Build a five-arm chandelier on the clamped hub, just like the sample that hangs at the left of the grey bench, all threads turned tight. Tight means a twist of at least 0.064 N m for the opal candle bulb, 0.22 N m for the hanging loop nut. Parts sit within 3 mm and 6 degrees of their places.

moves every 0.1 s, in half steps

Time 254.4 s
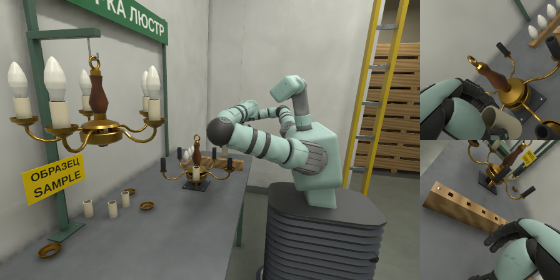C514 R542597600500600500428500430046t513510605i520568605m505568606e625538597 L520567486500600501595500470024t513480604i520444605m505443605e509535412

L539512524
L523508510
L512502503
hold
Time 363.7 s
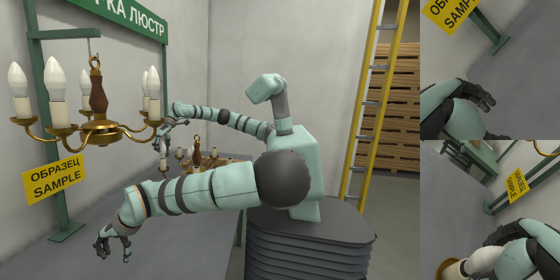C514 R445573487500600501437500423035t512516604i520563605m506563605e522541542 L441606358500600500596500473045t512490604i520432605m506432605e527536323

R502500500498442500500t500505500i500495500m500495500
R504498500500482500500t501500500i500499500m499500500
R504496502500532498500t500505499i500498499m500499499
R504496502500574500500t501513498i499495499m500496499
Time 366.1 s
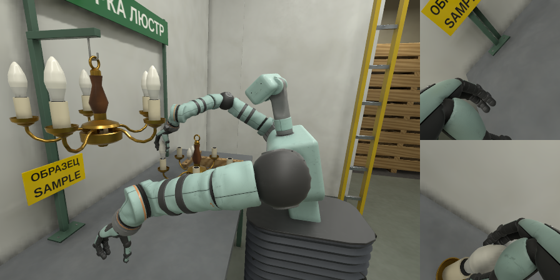C514 R445574486500600501414500551039t512513604i520565605m506566605e522517520 L441606358500600501596500473045t512490604i520432605m506432605e527536323

R502498502498406498500
R502496504498406500500
R502496504498406500500
R502498502498406500500
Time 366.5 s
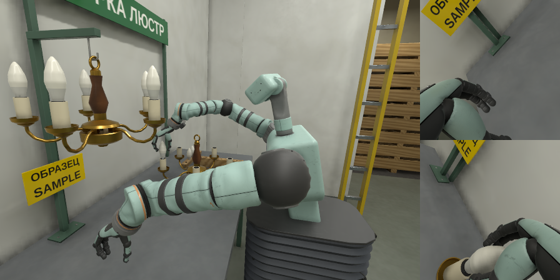C514 R446573486501600501401501483040t512513604i520565605m506566605e524527538 L441605358500600500596500473045t512490604i520432605m506432605e527536323

R502498502498406500500
R502498504498406500500t500503500i500498500m500498500
R502498504498406500500t501506500i500495500m500495500
R502498502498410500500
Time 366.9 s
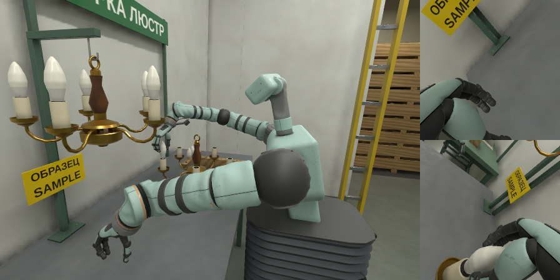C514 R446573486500600501437501423033t513517604i520562605m506563605e522541542 L441606358500600500596500473045t512490604i520432605m506432605e527536323

R502500502498442500500t500505500i500495500m500495500
R502500502498478500500t500502500i500499500m500499500
Rt500509498i499497499m500497499
R504498502t501517496i499494499m500494498
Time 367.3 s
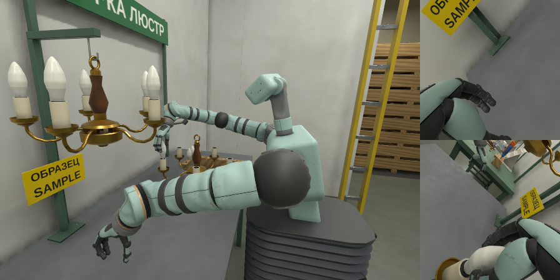C514 R446573486500600500451500413030t513518604i520560605m506561605e519545539 L441606358500600500596500473045t512490604i520432605m506432605e527536323

R504498502500506500500t501519495i499492498m500492497e500492498
R502498500500536500500t501519495i499491498m499490497
R502498500500572500500i499491498
R504498502500590500500
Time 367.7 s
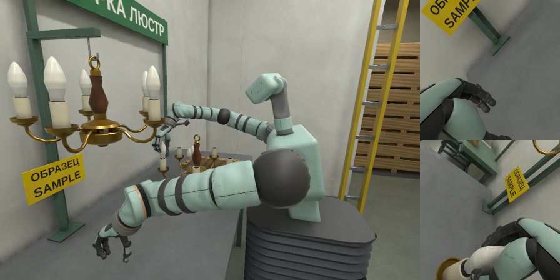C514 R446574486500600500423500436028t513519604i520559605m505560605e522540543 L441606358500600500596500473045t512490604i520432605m506432605e527536323

R502498502500592500500
R502498502500592500500
R502498502500594500500
R502498502500594502500e493440436
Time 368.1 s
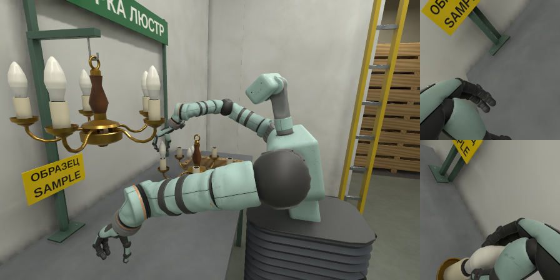C514 R445574486501600500400501501028t513520604i520560605m505561605e525527538 L441606357500600500596500473045t512490604i520432605m506432605e527536323

R504498502500594502500
R504498502500594500500
R504498502502592500500
R504498502502594500500
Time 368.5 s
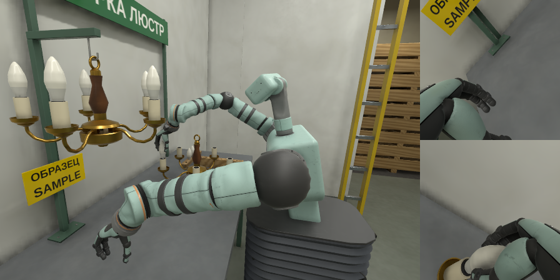C514 R445574486500600499425500566028t513520604i521560605m505561605e522517521 L441606357500600500596500473045t512490604i520432605m506432605e527536323

R504498502502594500500t500515496i499493498m500493498
R504498502502594500500t500506499i499497500m500497500
R504498500502588500500t499500500i500501500m500501500
R506498499502556500500t500499500i500501500m500501500
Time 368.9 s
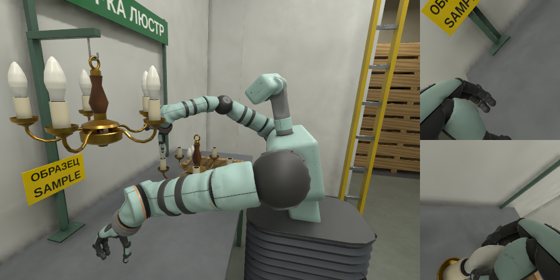C514 R445574486500600500482500598030t513519604i521561605m505562605e517521499 L441606357500600500596500473045t512490604i520432605m506432605e527536323

R506498499500516500500t500498500i500502500m500502500
R506498501500468500500t500498500i500502500m500502500
R504498504500428500500t500496500i500503500m500504500
R504496502500410500500i500503500m500502500
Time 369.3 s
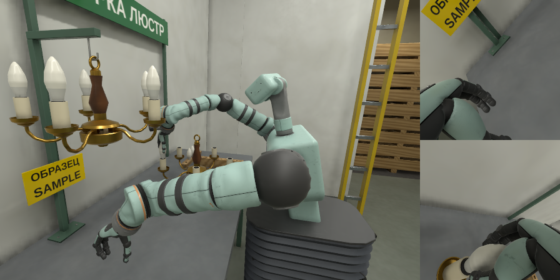C514 R445574486500600500452500588036t513516604i521564605m505565605e519518504 L441605358500600500596500473045t512490604i520432605m506432605e527536323

R504496502500406500500t500497500e520488594
R502496502498406500500
R502498500498406500500t499498500i499501500m501501500
R502496502498406500500
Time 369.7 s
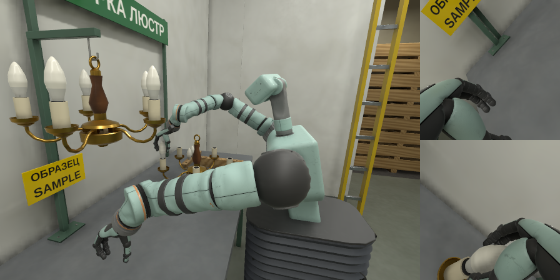C514 R446574486500600501406500535040t513513604i520566605m505566605e523518525 L441606358500600501596500473045t512490604i520432605m506432605e527536323

R502496502498406500500
R502496504498406500500
R502498504498406500500
R502498504498406500500
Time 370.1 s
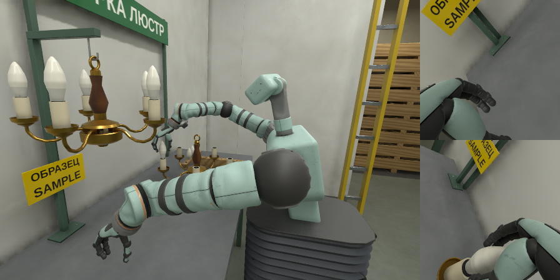C514 R446574486500600501406501465041t513513604i520566605m506566605e525530541 L441605358500600500596500473045t512490604i520432605m506432605e527536323

R500498504498406500500t500503500i500498500m500498500
R500498502498406500500t500505500i500495500m500495500
R502498502498412500500t500505500
R504498500498442500500t500505500i500495500m500495500
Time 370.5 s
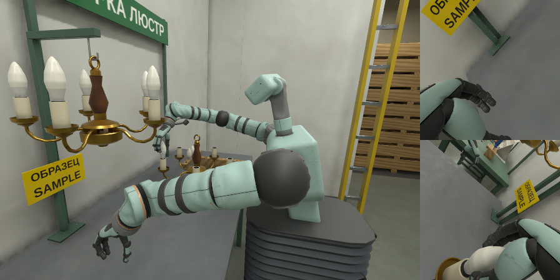C514 R445574486500600500447500415033t513516604i520562605m506562605e520543541 L441606358500600500596500473045t512490604i520432605m506432605e527536323

R504498500498482500500t500504500i500496500m500496500
R504498502500532500500i500499500m500498500e509480509
R502498502500574500500t501511497i500497499m500496498
R504496502500590500500t502518495i499493498m499493497
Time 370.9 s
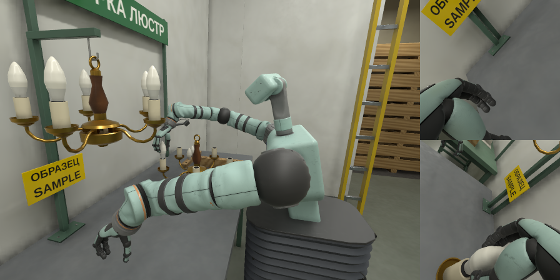C514 R446574486500600501423500436029t513518604i520560605m506561605e522539543 L441605358500600500596500473045t512490604i520432605m506432605e527536323

R504496502500592500500t502518495m499492497
R502496500500592500500t502518495i499491498m500490497
R502496500500594502500t501517496m500490497
R502496502500594502500
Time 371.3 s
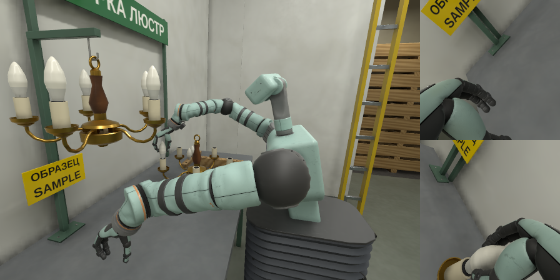C514 R445574486500600500400500501028t513519604i520559605m505560605e525526538 L441606357500600500596500473045t512490604i520432605m506432605e527536323

R504496502500594500500
R504496502500594500500e484456407
R504496500502594500500
R504496502504594500500
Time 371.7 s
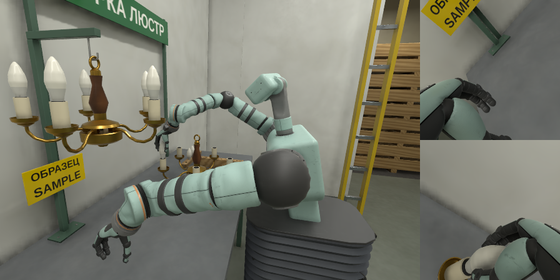C514 R445574486501600499425501566028t513519604i520560605m505560605e522516520 L441606357500600500596500473045t512490604i520432605m506432605e527536323

R504496502502594500500t501514497i499493499m500492498
R504496502502594500500t500505499i500497499m500497499
R504496500502588500500t499500500i500501500m500501500
R506496499502556502500t499499500
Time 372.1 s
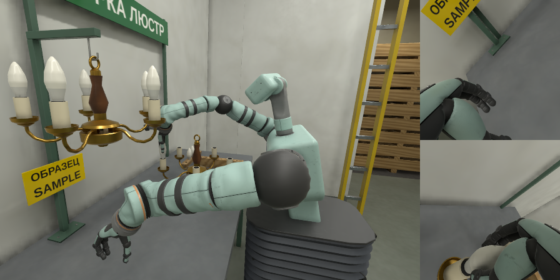C514 R445574486500600499482501598031t513518604i521561605m506562605e518520499 L441606357501600500596500473045t512490604i520432605m506432605e527536323

R506496499502520502500t500499500i500502500m500502500
Rt500498500i500502500m500502500
Rt500496500i500504500m500504500
Rm500503500
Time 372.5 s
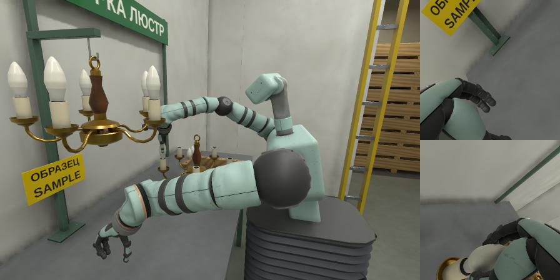C514 R446574486500600500486500599037t513515604i521564605m506565605e517522496 L441605358500600500596500473045t512490604i520432605m506432605e527536323

Rt500497500
Rt500498500
R504498504
R504498504
hold
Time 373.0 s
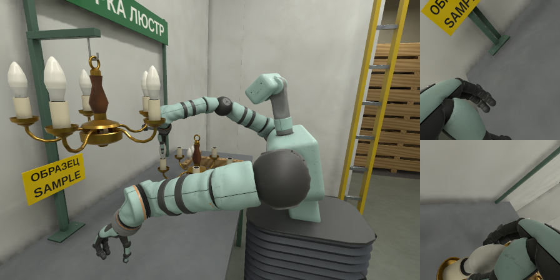C514 R445574486500600500486500599040t513513604i521565605m506566605e517522496 L441606358500600500596500473045t512490604i520432605m506432605e527536323

hold
R504498502500462500500
R504498502500422500500
R504494504500408500500e517480601
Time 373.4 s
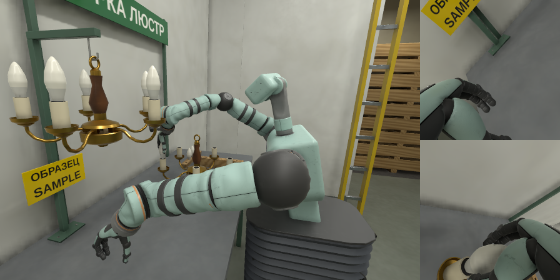C514 R445574486500600501450499587040t513513604i521565605m506566605e519517504 L441606357500600501596500473045t512490604i520432605m506432605e527536323

R504496504498406500500
R502496502498406500500
R502496500498406500500
R502498502498406500500
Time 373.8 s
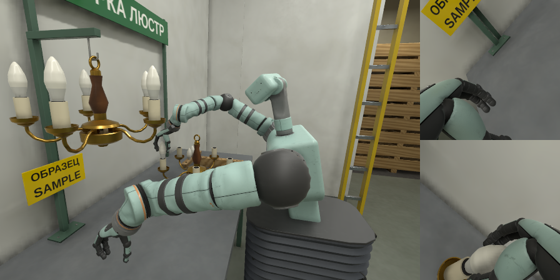C514 R446574486500600500406500533040t513513604i521565605m506566605e523519527 L441606358500600501596500473045t512490604i520432605m506432605e527536323

R502498504500406500500
R502498504500406500500
R502498504498408500500
R502498504498408500500
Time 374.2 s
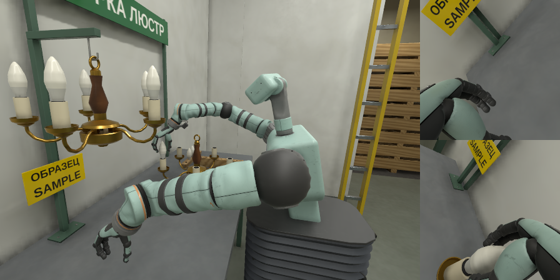C514 R446574486500600501407500464040t513513604i521565605m506566605e524531541 L441605358500600500596500473045t512490604i520432605m506432605e527536323

R502498504498406500500t500503500i499497500m500497500
R502498502498406498500t500505500i499495500m500495500
R502498502498412498500t500505500m500495500
R502500502498446500500t500505500i500496500m500495500
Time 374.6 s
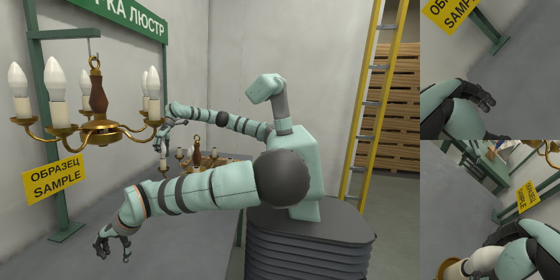C514 R445574487500600500448500415032t513517605i520561605m506562605e520544541 L441606358500600500596500473045t512490604i520432605m506432605e527536323

R504500502498488500500t500500499i500501500m500499500
R504496502500536500500t500507499i500498500m500498499e513476513
R504496502502574500500t501514497i499494499m500495498
R504496502500590500500t502519495i499491498m499492497
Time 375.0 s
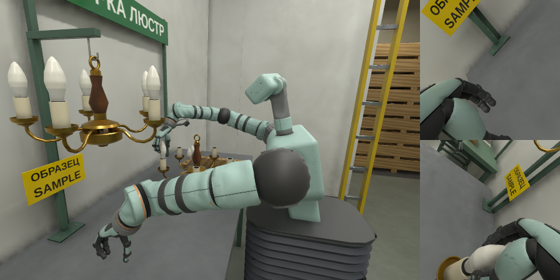C514 R446574487501600501422501437029t512519604i520561605m506561605e522539543 L441605358500600500596500473045t512490604i520432605m506432605e527536323

R504496500498594502500
R504496500500594502500t503518496i499490498m500490498
R502494500500594500500
R502494500500594500500
